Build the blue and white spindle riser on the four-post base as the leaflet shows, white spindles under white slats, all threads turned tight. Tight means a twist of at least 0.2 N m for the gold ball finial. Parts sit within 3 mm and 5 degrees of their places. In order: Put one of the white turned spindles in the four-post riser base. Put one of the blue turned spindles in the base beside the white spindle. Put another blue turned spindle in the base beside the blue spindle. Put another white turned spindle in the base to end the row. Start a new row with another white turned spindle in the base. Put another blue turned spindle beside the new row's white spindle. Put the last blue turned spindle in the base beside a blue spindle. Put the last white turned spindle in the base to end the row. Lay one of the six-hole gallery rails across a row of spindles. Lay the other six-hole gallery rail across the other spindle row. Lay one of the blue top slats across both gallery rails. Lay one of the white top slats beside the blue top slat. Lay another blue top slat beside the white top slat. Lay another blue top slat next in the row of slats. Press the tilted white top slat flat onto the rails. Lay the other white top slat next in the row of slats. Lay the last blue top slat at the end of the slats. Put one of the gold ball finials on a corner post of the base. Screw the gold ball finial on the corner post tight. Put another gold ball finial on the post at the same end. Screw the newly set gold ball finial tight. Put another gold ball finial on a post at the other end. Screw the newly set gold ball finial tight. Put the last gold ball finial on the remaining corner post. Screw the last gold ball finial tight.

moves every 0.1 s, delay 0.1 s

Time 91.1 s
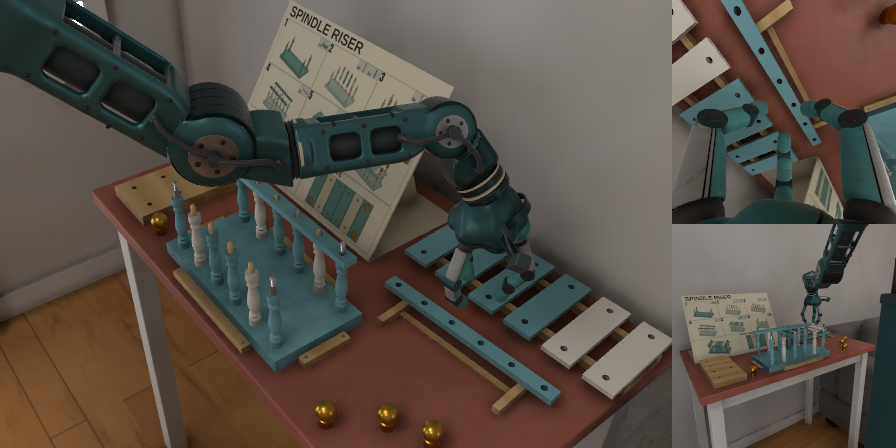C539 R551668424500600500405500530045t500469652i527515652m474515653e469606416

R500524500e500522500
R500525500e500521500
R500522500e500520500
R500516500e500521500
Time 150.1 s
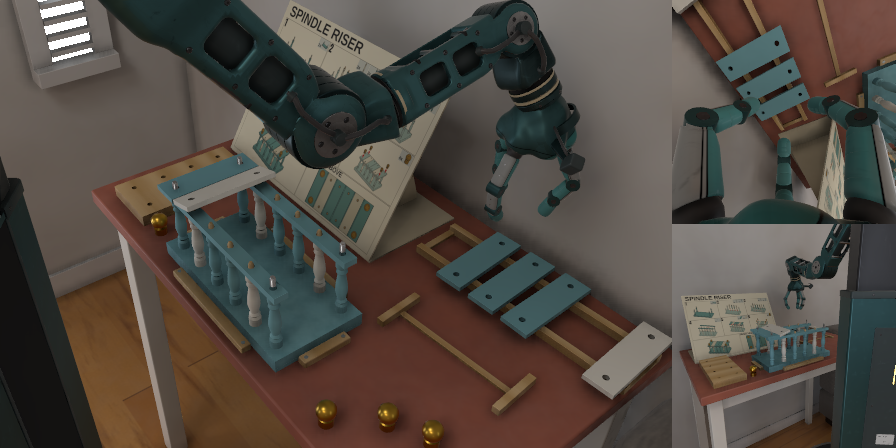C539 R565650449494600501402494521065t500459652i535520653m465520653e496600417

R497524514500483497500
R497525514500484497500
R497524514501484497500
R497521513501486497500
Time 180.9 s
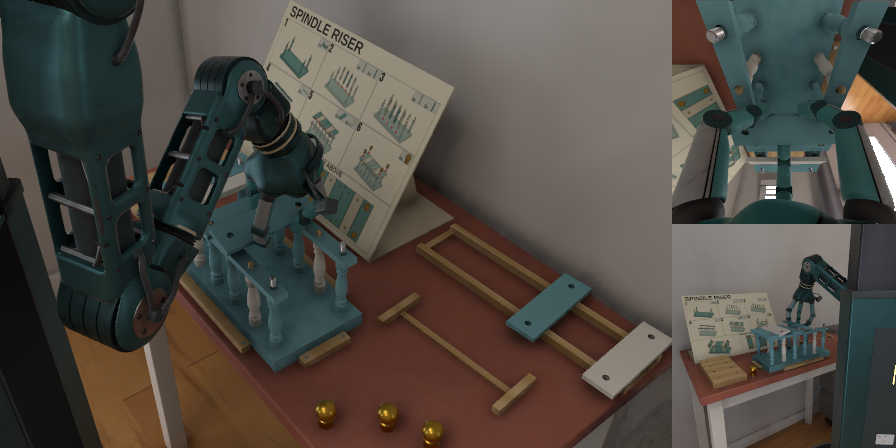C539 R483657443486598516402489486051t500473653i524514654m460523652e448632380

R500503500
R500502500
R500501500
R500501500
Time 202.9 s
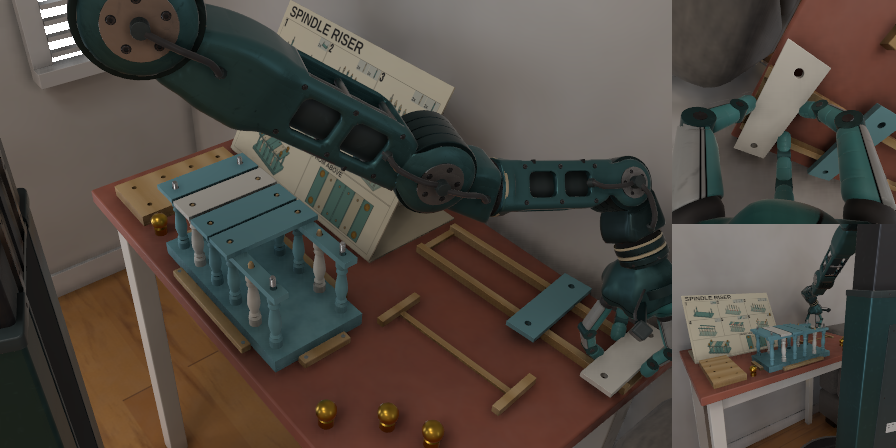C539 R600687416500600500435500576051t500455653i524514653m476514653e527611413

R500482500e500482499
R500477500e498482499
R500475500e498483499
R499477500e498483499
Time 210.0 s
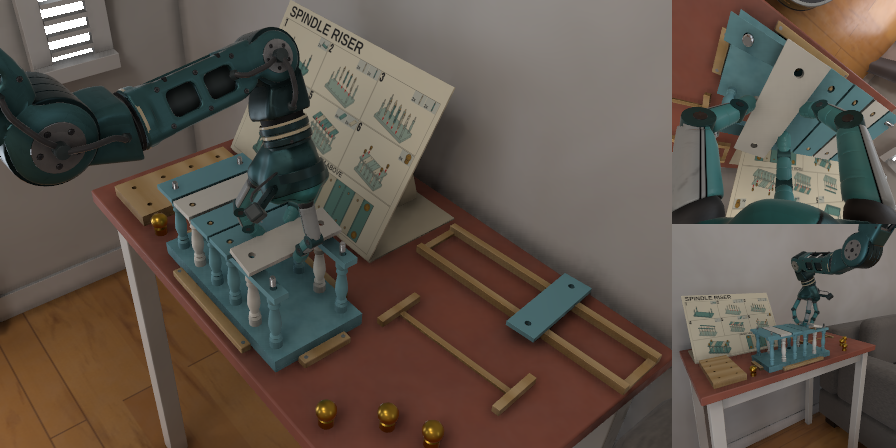C539 R485655438487598518440478577051t500455653i524514653m476514653e432594399

R500504499
R500503500
R500502500
hold
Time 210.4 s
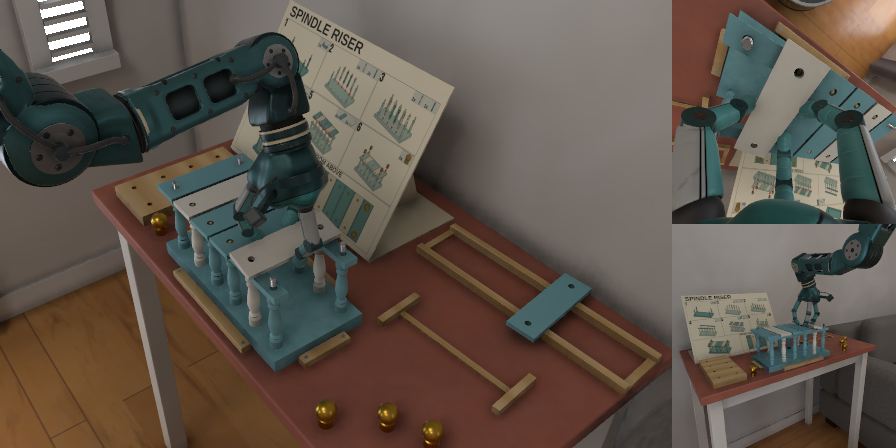C539 R485656438487598518440478577051t500455653i524514653m476514653e431594399

hold
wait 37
Rt500506499i499499500m500500499
Rt500492500i502501500m498501500
Rt500491500i503502500m497502500
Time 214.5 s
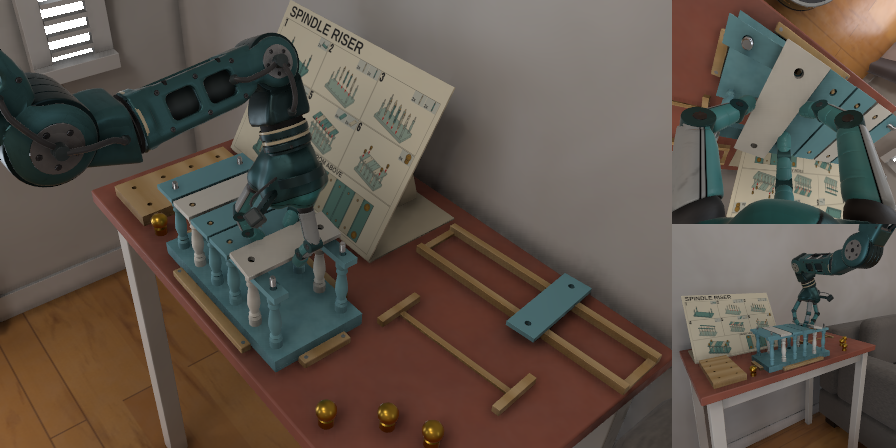C539 R485657438487598518440478577053t500453653i524514653m475515652e431594399

Rt500490500
Rt500496500m499501501
Rt500501500i502501500m500500501
Rt500504500m502499501
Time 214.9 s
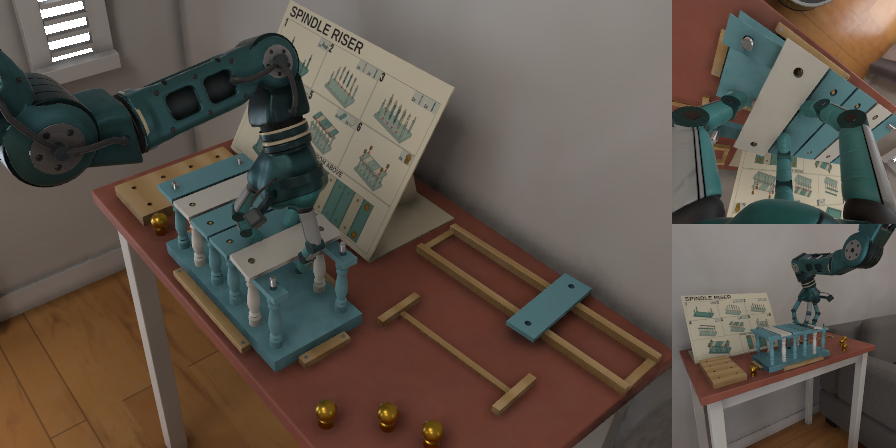C539 R485656438487598518440478577061t500445653i527515652m474515653e431594399

Rt500504500i499500500m503499500
Rm503498500
R500501500500500501500i498499500
Rm502499499
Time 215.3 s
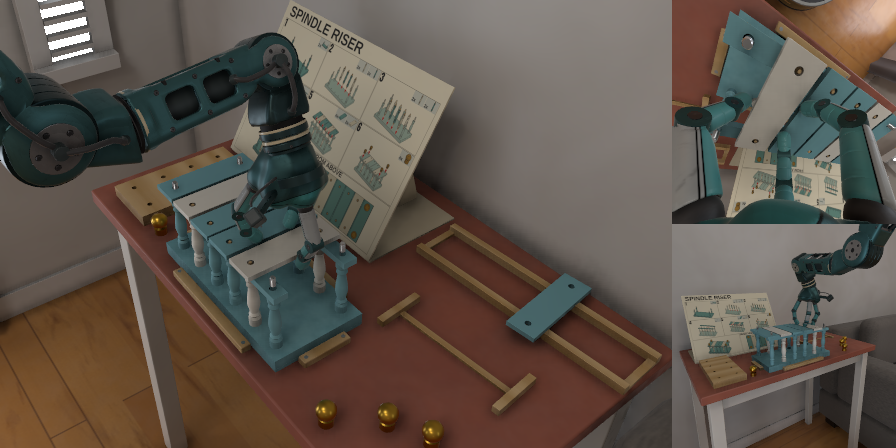C539 R485656438487597518440478577056t500449653i526515652m476514653e432594399

hold
Rm499500499
Rm497502500
hold
Ri500500501m499501501
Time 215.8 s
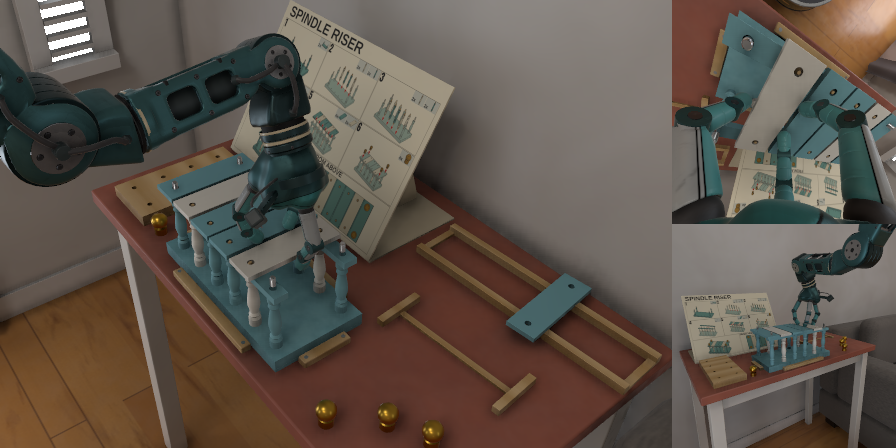C539 R485657438486597518441478577056t500449653i525515652m475514652e432593399

R501498499
R502494497i499500501
R503489496
R503483496
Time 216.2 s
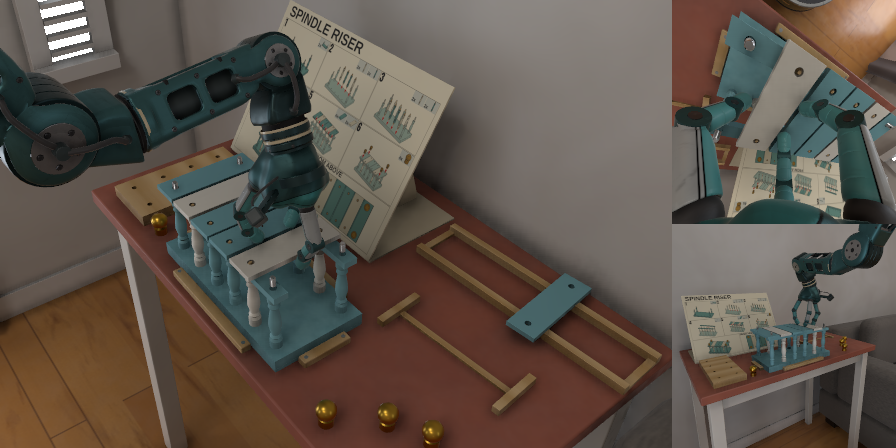C539 R486655437486597518441478577056t500449653i525515653m474515653e432594399

R502485497i500500499
R501493499t500501500
hold
R500500500
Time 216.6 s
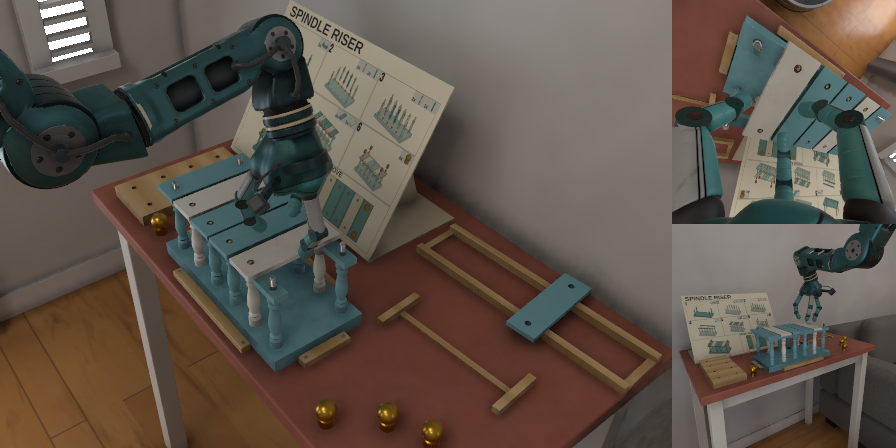C539 R486650436486597518441478577056t500449653i525514652m475515653e432593398

hold
R501500497
R502500491499500499500
R505500482
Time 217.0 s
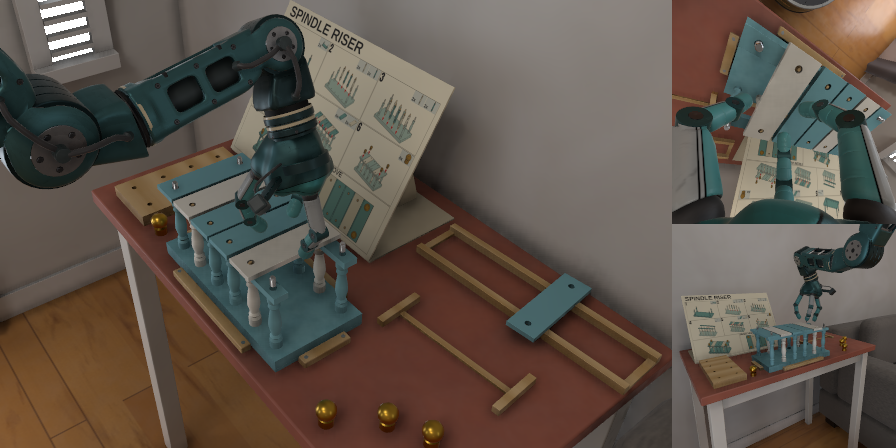C539 R487650434487598517440478577056t500450653i525514652m475515653e432594398

R507500472498500498500
R510500462497500498500
R512500454496500497500
R514500449496500497500
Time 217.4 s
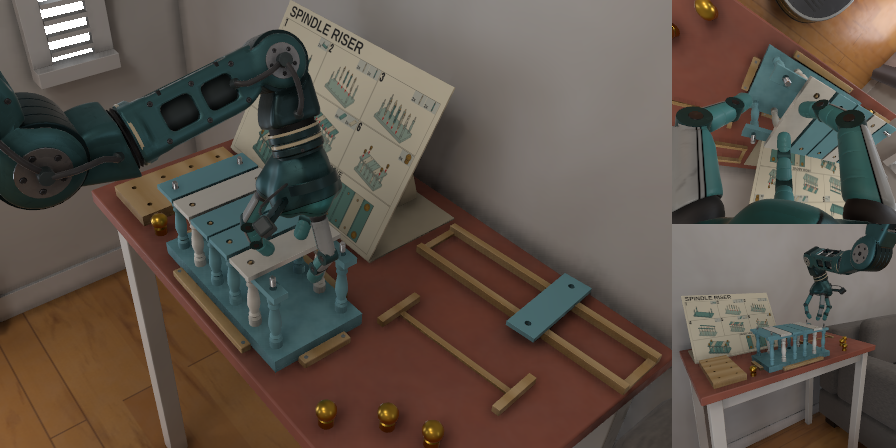C539 R491650419490599513440483578056t500450653i525514652m475515653e430597391

R514500447496500497500
R515500447495500497500
R514500447495501496500
R514500448496501496500
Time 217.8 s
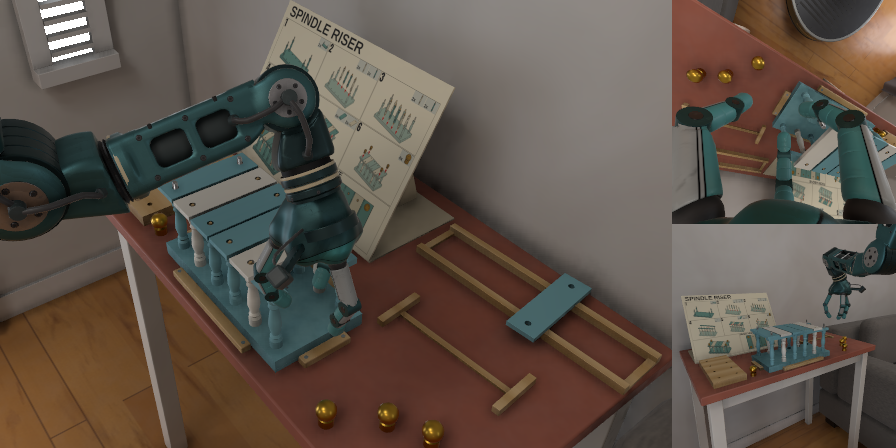C539 R498650396494600507440491579056t500450653i525514652m475515653e429599383

R514500448496500497500
R513500452495500497500
R510500459496500497500
R508500470497500498500
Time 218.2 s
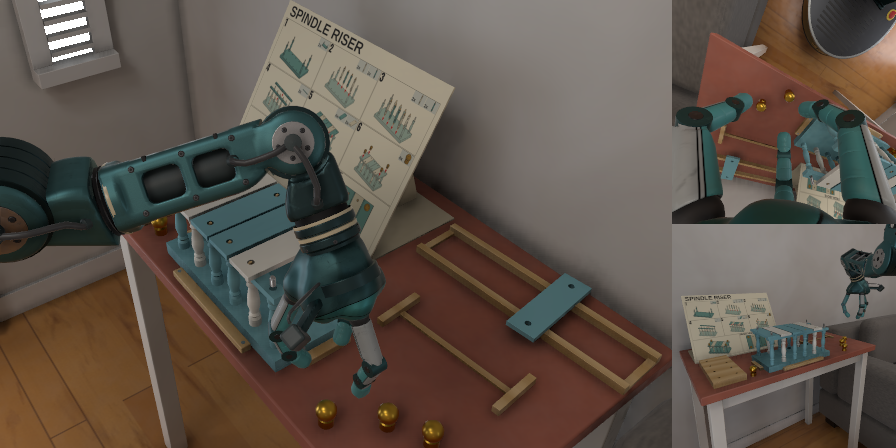C539 R503650375498600502440497580056t500450653i525514652m475515653e429599377

R505500481
R503500491498500499500
R501500497
R500500500
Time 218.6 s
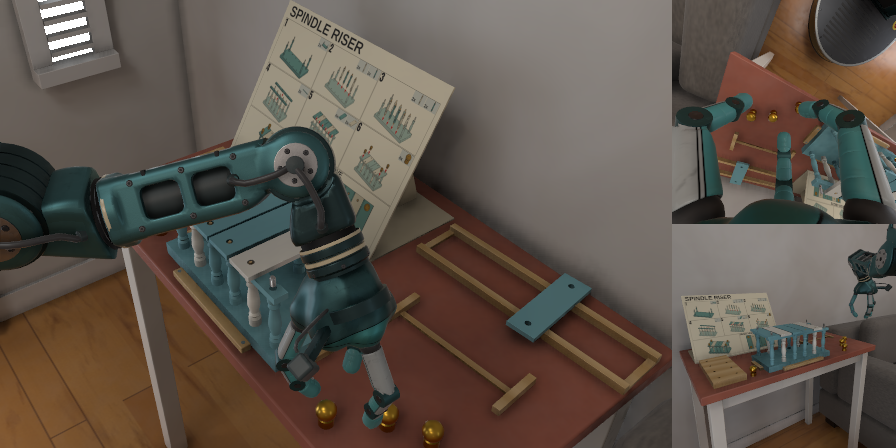C539 R505650369500600500439500580056t500450653i525514652m475515653e429599376

hold
hold
B503500500
B510500502
B520500504
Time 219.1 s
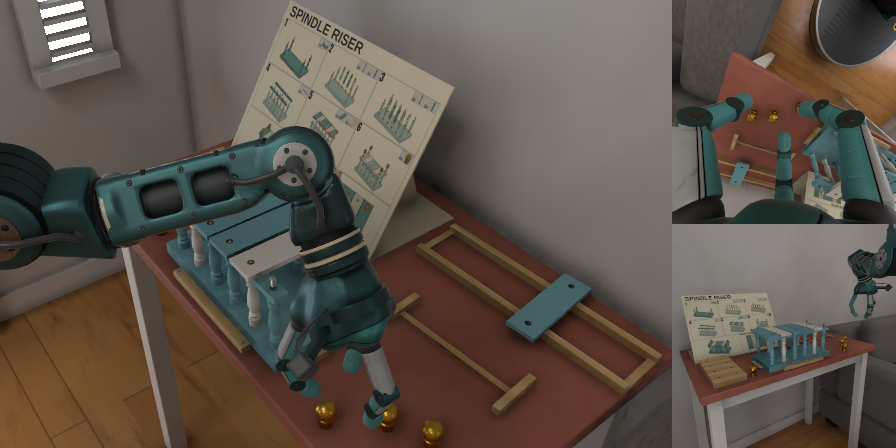C539 R505650370500600500439500580056t500450653i525514652m475515653e431599377

B531500506
B541500507
B549500508
B555500510
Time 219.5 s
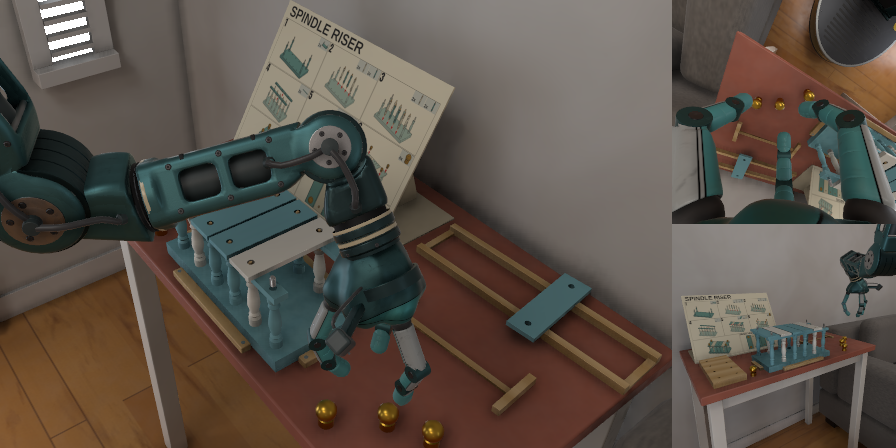C539 R517650380500600500438500578056t500450653i525514652m475515653e444599387

B561501512
B565501513
B568501512
B569501512
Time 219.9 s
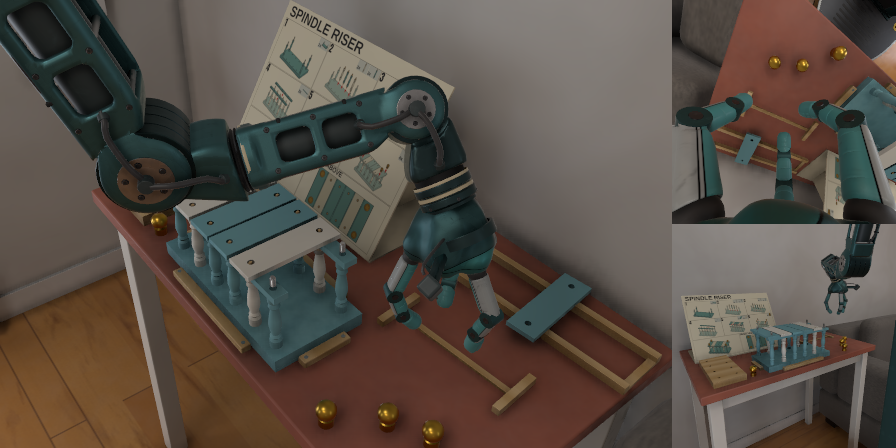C539 R539650399500600500435500576056t500450653i525514652m475515653e466599404

B567501512
B565501511
B561501511
B556501510
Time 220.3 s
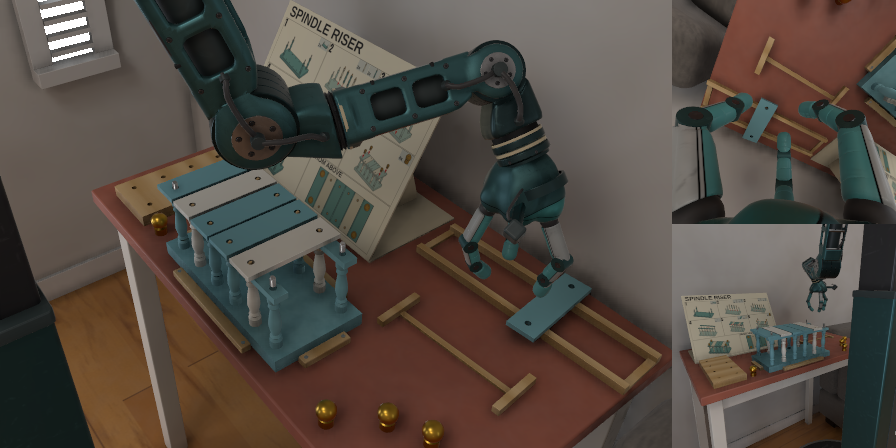C539 R562650421500600500432500574056t500450653i525514652m475515653e488599423

B549500508
B540500506
B531500506
B521500505
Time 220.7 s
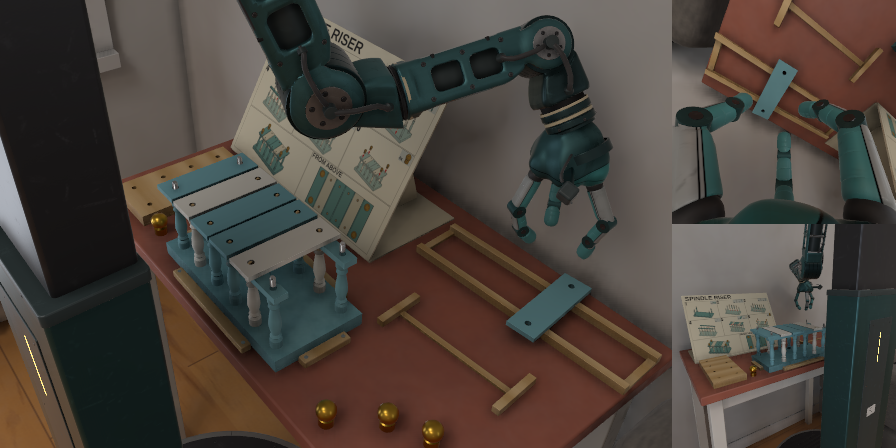C539 R577651437500600499431500572056t500450653i525514652m475515653e502599435

B511500502
hold
hold
hold
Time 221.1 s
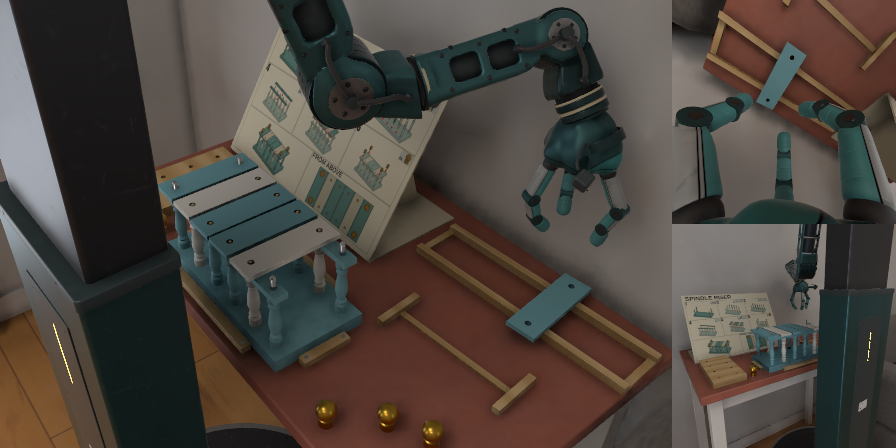C539 R580650440500600499430500572056t500450653i525514652m475515653e504599437

hold
hold
R501506501
R500512500
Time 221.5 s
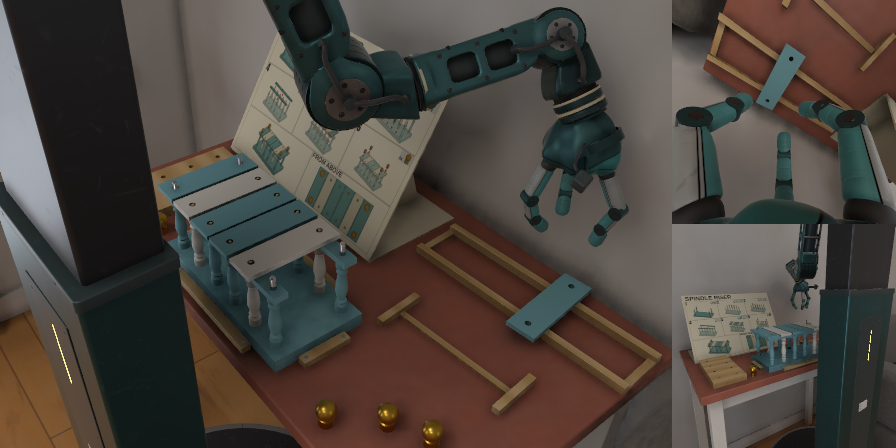C539 R580650440500600500430500572056t500450653i525514652m475515653e504599437

R499521500
R499529500
R500539501
R500545501
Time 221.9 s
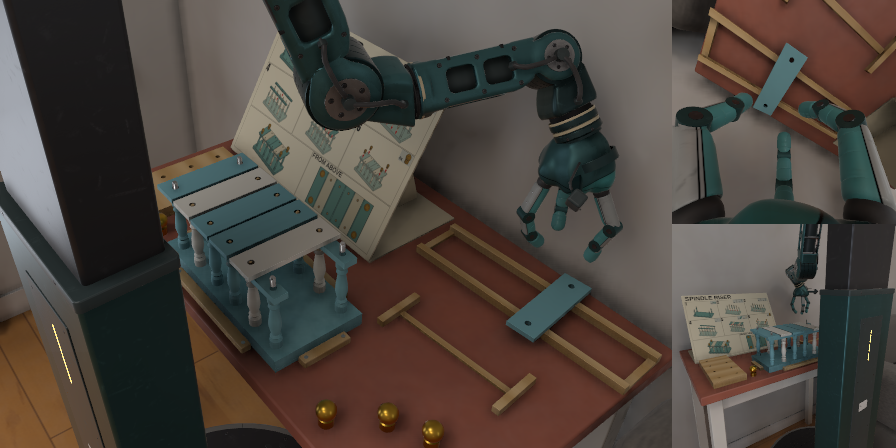C539 R580661440500600500430500572056t500450653i525514652m475515653e504599437

R500542501
R500535500
R499524500
R499515500
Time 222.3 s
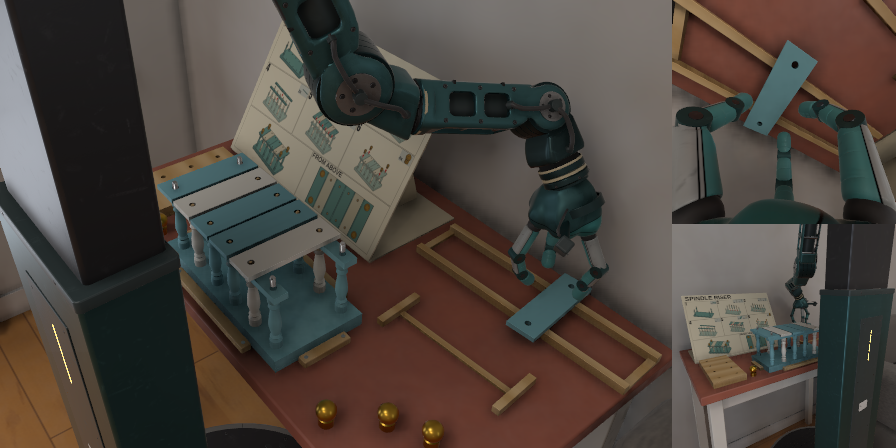C539 R580678440499600500430500572056t500450653i525514652m475515653e508598438

R500507501
hold
hold
hold
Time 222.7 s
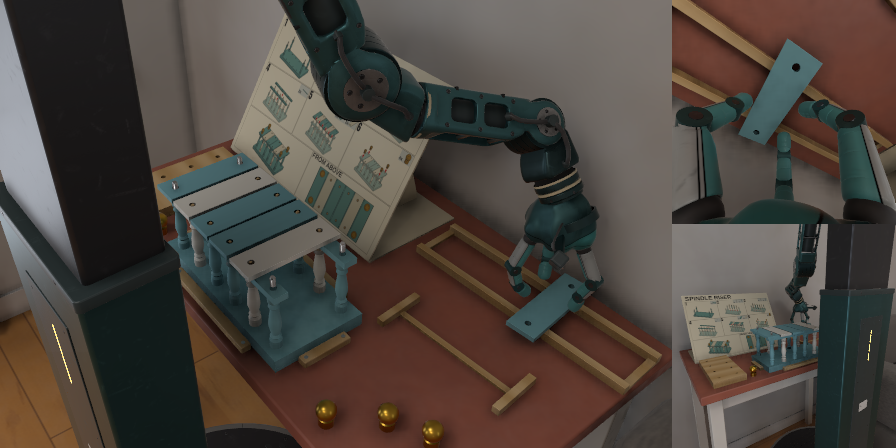C539 R580681440500600500430500572056t500450653i525514652m475515653e508597438

R499503499500501500500
R499506499
R500510500500501500500
R500513500
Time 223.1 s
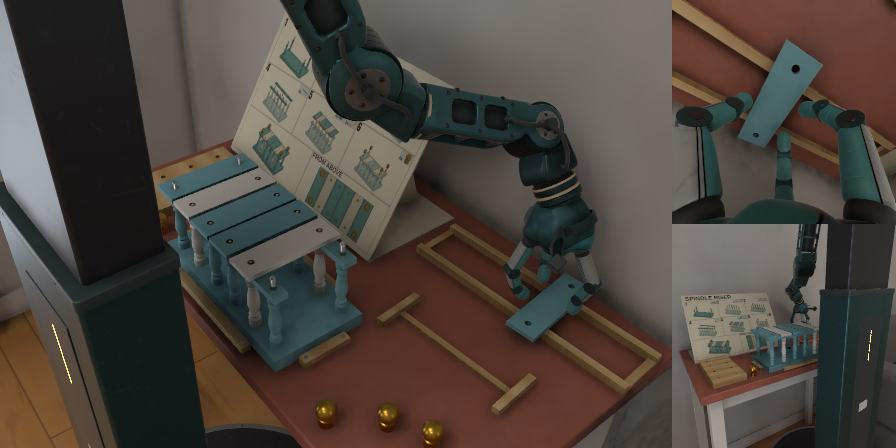C539 R579683440500600500431500573056t500450653i525514652m475515653e510596438

R500512500
R500508500
R500504500
hold
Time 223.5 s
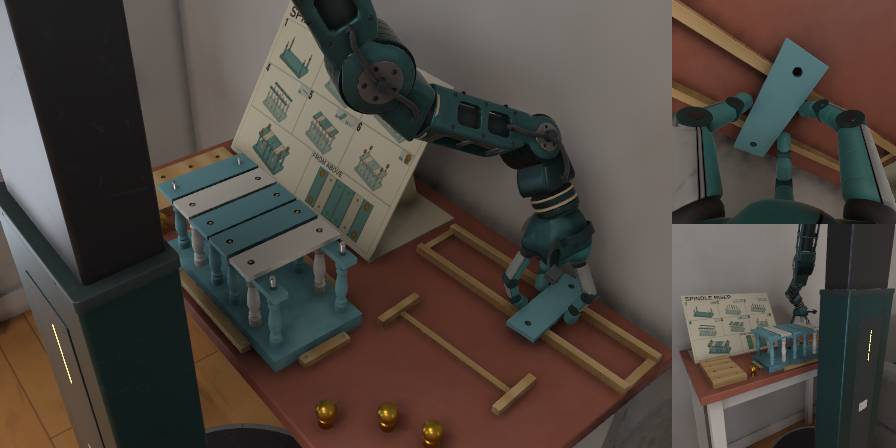C539 R579687440500600500431500573056t500450653i525514652m475515653e512595439

hold
hold
Rt500508500i499499500m502499500
hold
hold
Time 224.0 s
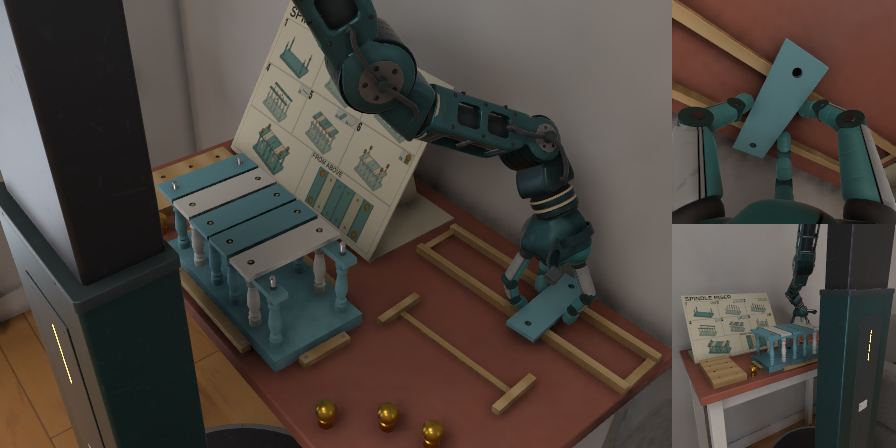C539 R579687440500600500431500573052t500454653i525514652m475514653e513595439

Rt500508499i498499500m502499499
Rt500510498i497498500m503498498
Rt500511498m504498498
Rm505497498
Rt500511498i496498499m505497499
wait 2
R500495500501501500500
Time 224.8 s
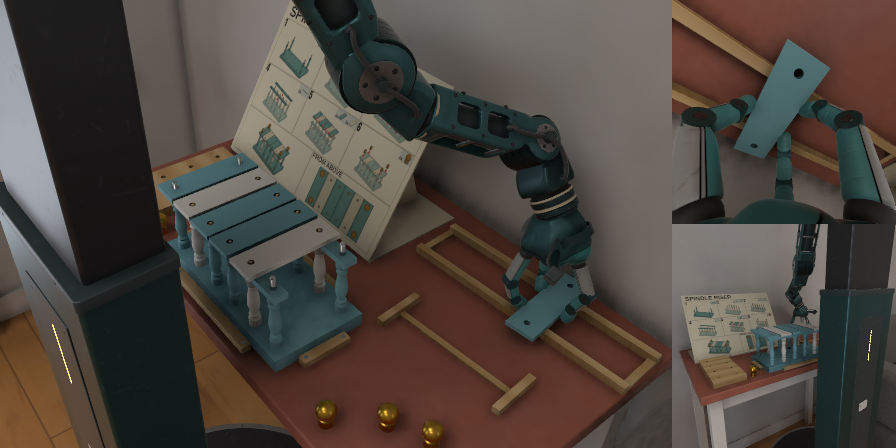C539 R579687440500600500431500573051t500455653i524514653m475514653e513595439

R500488501
R498478502501503500500
R496469503501506501500
R492461505502510502500
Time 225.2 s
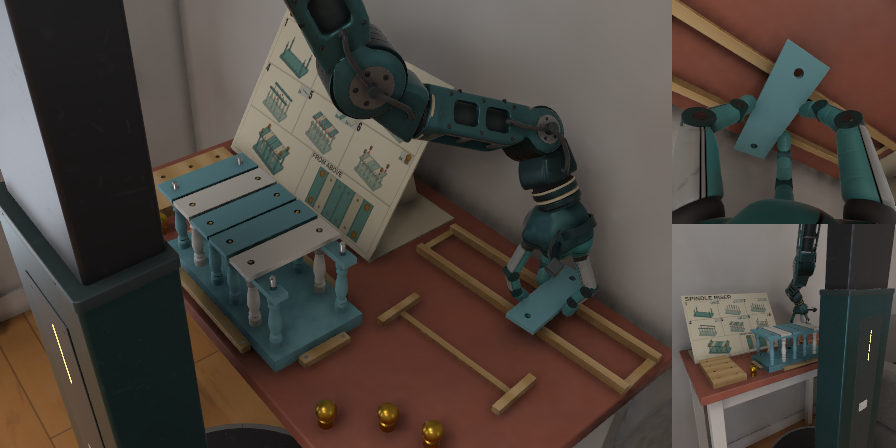C539 R579680441500600501434499575051t500455653i524514653m476514653e507598438

R490455507503513502500
R489452507503516503500
R489453507504517503500
R490459508504515503500
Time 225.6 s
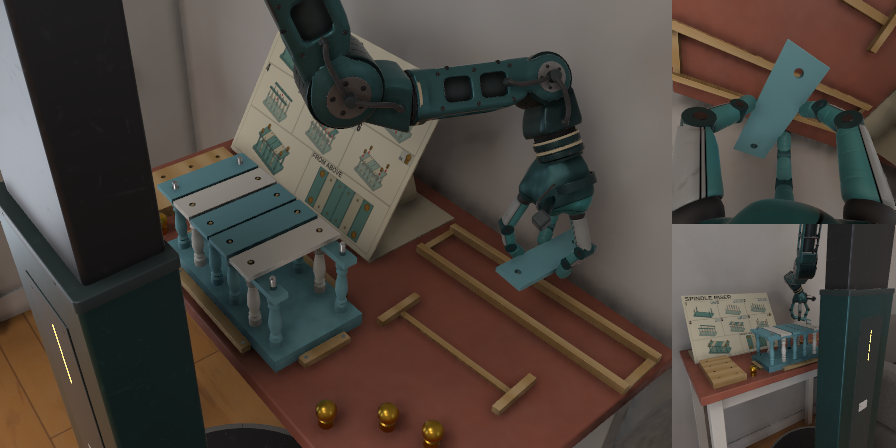C539 R574661443498600505451494587051t500455653i524514653m476514653e503599438

R491467506503512503500
R494476504502509502500
R497485503501506501500
R499493502
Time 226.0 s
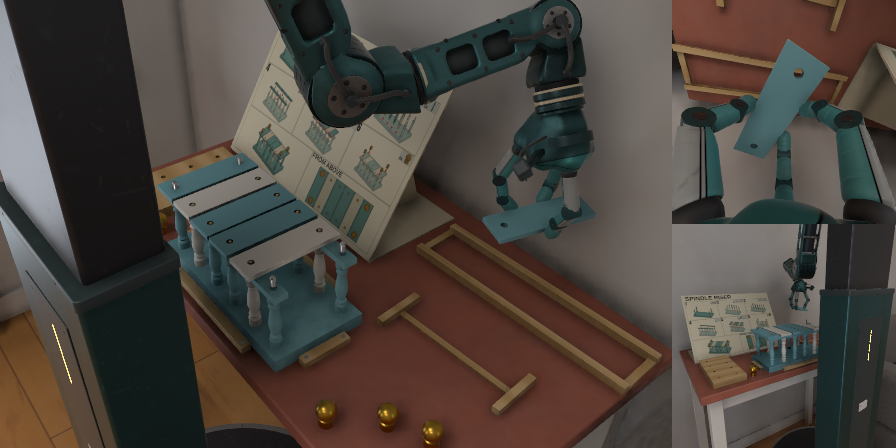C539 R571648446497599510466489593051t500455653i524514653m476514653e504599438

hold
hold
hold
B497500502
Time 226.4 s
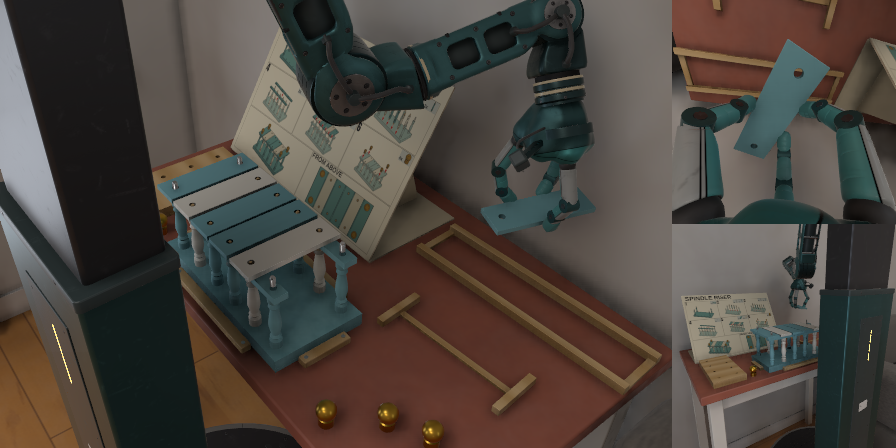C539 R571647446496599510467489594051t500455653i524514653m476514653e504599438

B490500508
B479500517
B467499527
R496498498 B457499535
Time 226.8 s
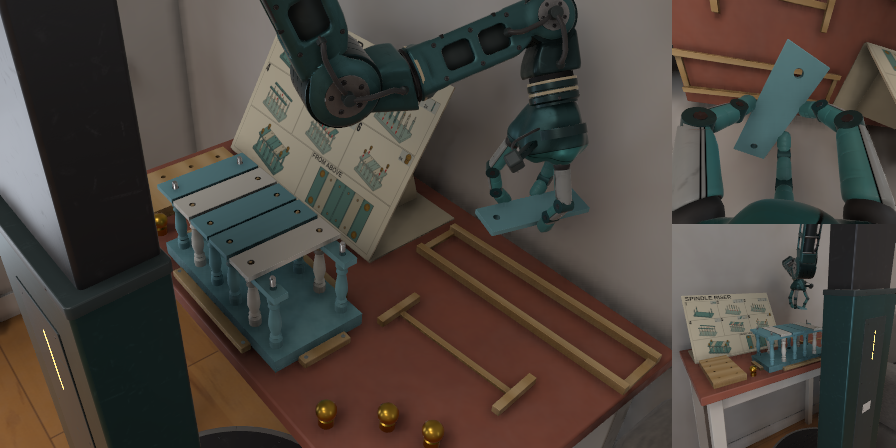C539 R566648446496599510464489593051t500455653i524514653m476514653e497599435

B449498541
B442498546
B436497550
R500500500 B434497553
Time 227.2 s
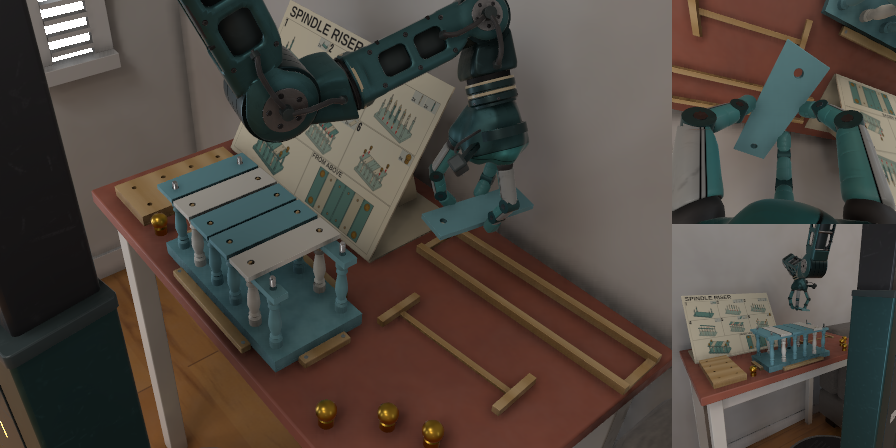C539 R543647444495599509453489587051t500455653i524514653m476514653e477599423

B433497554
B434497552
B437497551
B443497546
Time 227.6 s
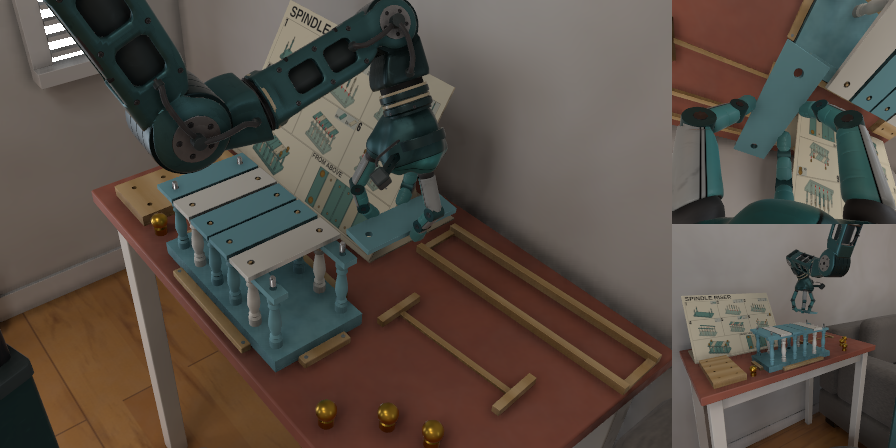C539 R517647437494599509439489579051t500455653i524514653m476514653e455599407

B449498540
R502501501 B458498532
B468499525
B479499515
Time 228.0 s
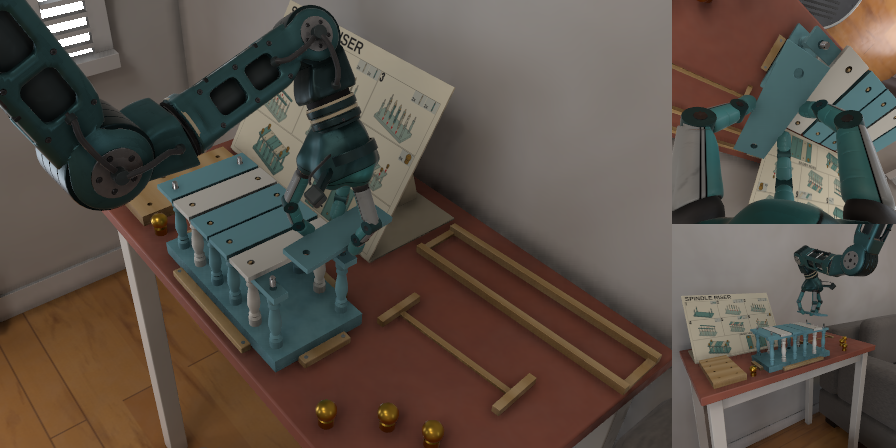C539 R499647430493599508430489571051t500455653i524514653m476514653e442599394

R502501502 B490499507
R502501502500500501500
hold
hold
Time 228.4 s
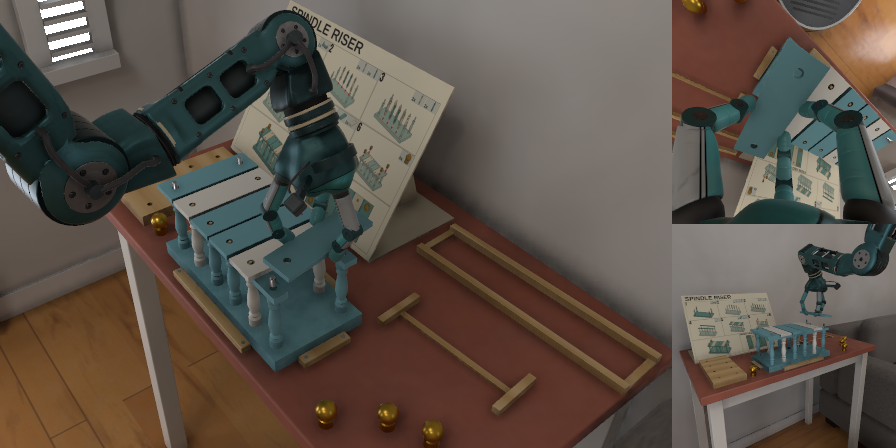C539 R496647428492599508429489570051t500455653i524514653m476514653e440599392

hold
hold
hold
hold
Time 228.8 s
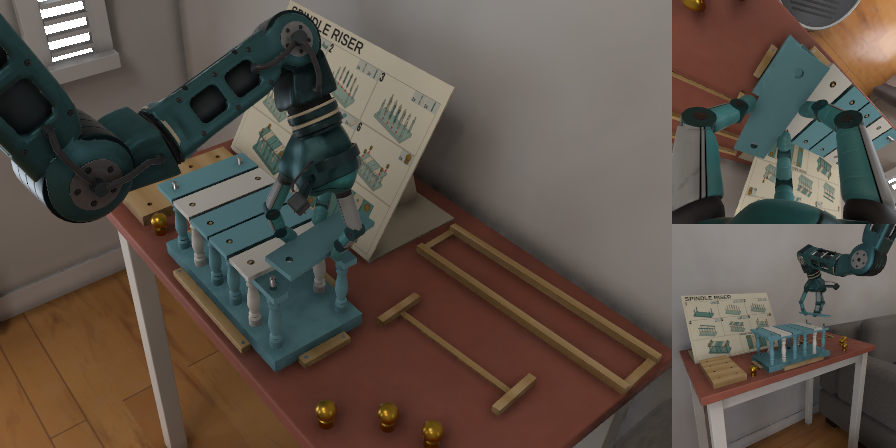C539 R496647428492599508429488570051t500455653i524514653m476514653e441599392

hold
R500502501500501500500 B500500500
R498503500500502500500
R496505499501504501500
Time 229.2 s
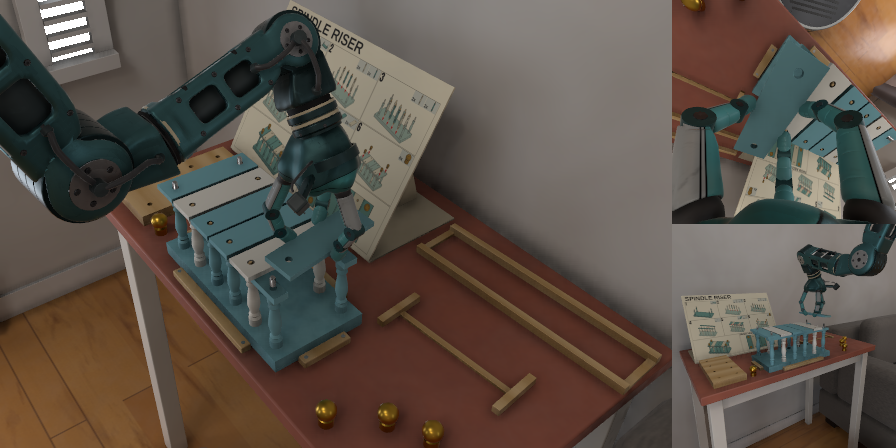C539 R496648428492599508430488570051t500455653i524514653m476514653e440599392

R494507499501506501500
R494508500501507501500
R495508501501507501500
R496506500501505501500
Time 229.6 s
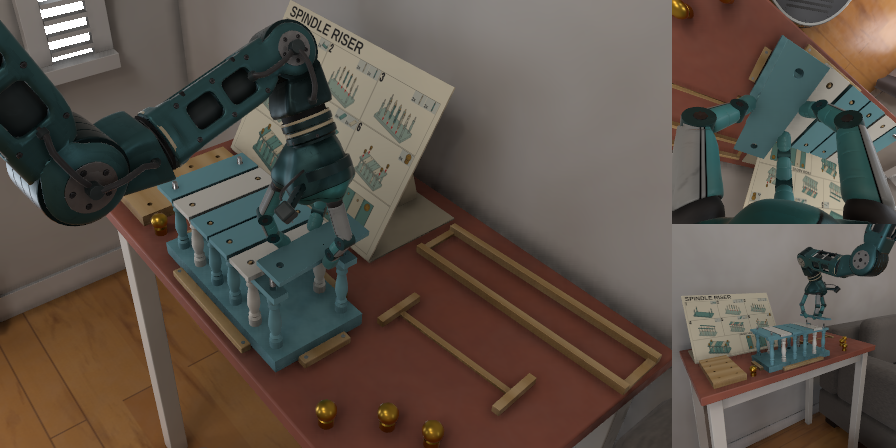C539 R494650428491599510435487575051t500455653i524514653m476514653e440599391

R497504500501503501500
hold
hold
hold
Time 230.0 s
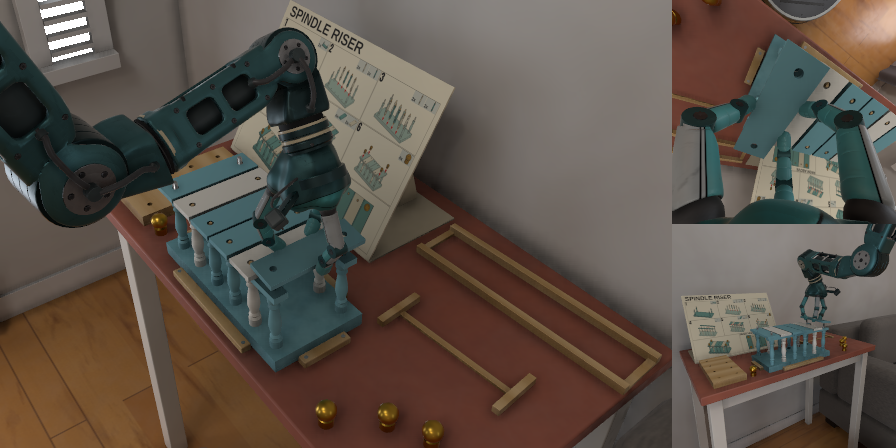C539 R493652428491599512440485578051t500455653i524514653m476514653e439599391

R500501499
R500502499500500501500
R499502499
R500502499500500501500
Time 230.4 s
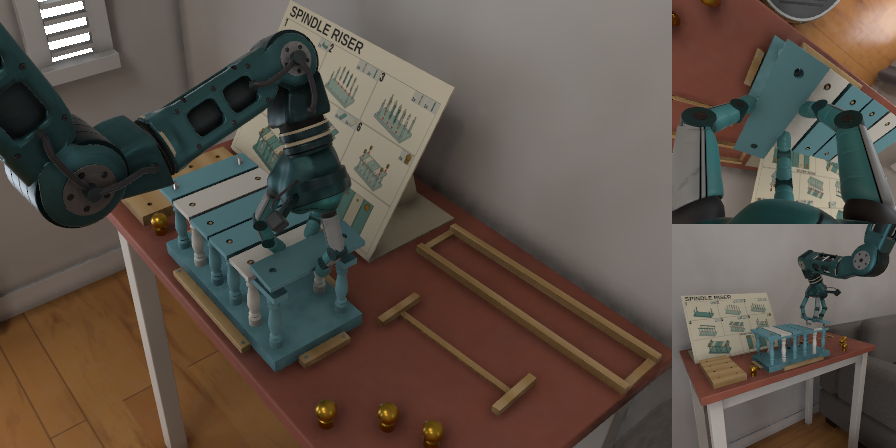C539 R493653428490599512440484578051t500455653i524514653m476514653e439599391

R500503499
R500503500
R500503500
R500503500
